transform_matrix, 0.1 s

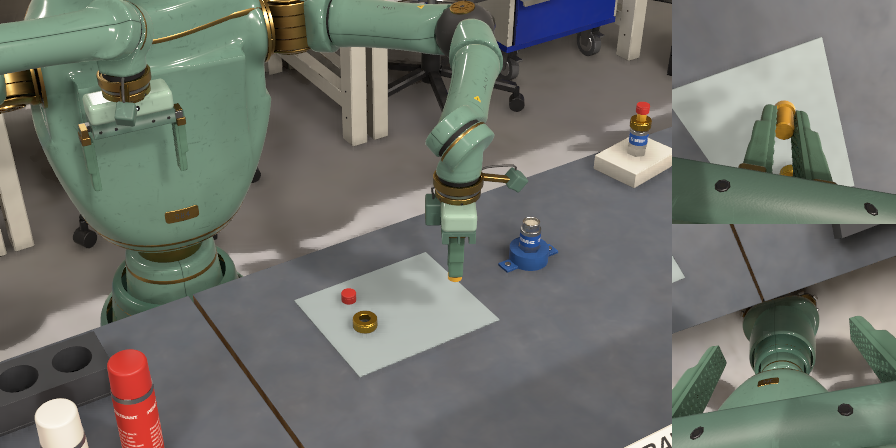R 399 -100 255, 0 0 -100, 0 -100 0, 110. L 578 303 85, 1 0 -100, 90 -43 1, 15. Base. Camera 1660 -309 1004, -77 30 -56, 39 92 -3
right matrix: 1.000 0.001 -0.002 0.399 0.001 -1.000 0.000 -0.100 -0.002 0.000 -1.000 0.255; gripper: 0.110
left matrix: 0.429 0.903 0.007 0.578 0.903 -0.429 -0.002 0.303 0.001 0.007 -1.000 0.085; gripper: 0.015
base: 0.000 0.000 0.000

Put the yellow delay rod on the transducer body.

right matrix: 1.000 0.000 -0.001 0.399 0.000 -1.000 0.000 -0.100 -0.001 0.000 -1.000 0.255
left matrix: 0.381 0.925 -0.002 0.561 0.925 -0.381 0.001 0.348 0.000 -0.002 -1.000 0.103; gripper: 0.000
